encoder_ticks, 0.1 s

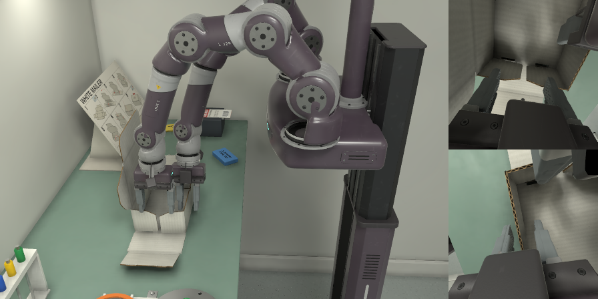R joints -29 36 72 52 52 18 -109, 372 48 893, 1 28 -96, 100 -2 0, 35. L joints -10 40 46 74 -1 19 -79, 446 121 938, 2 0 -100, -100 1 -2, 71. Torso joints 882. Base. Camera 178 1079 1650, 7 -87 -48, -100 -7 -2
1715,2458,2871,2642,2642,2251,804,35,1932,2505,2568,2891,2035,2266,1145,71,882,0,0,2048

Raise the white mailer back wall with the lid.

1722,2411,2872,2682,2628,2255,814,35,1935,2526,2563,2877,2044,2276,1134,71,882,0,0,2048
